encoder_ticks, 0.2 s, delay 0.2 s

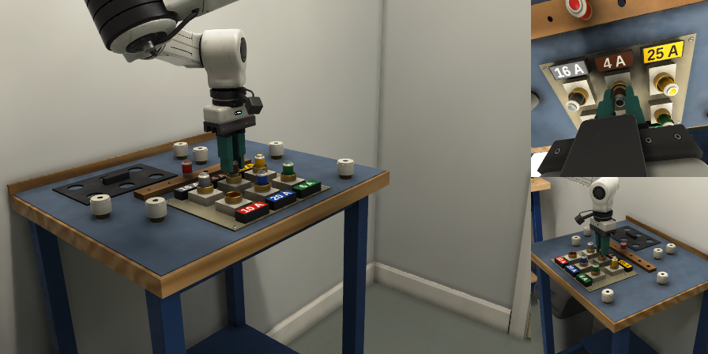R joints -36 75 114 120 -65 -78 -58, 607 -141 60, 0 0 -100, -53 -85 1, 20. Torso joints 527. Base. Camera 334 826 373, 20 -93 -32, -98 -20 -3
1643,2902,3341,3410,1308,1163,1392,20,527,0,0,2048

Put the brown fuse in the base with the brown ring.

1643,2895,3348,3403,1318,1169,1395,35,527,0,0,2048
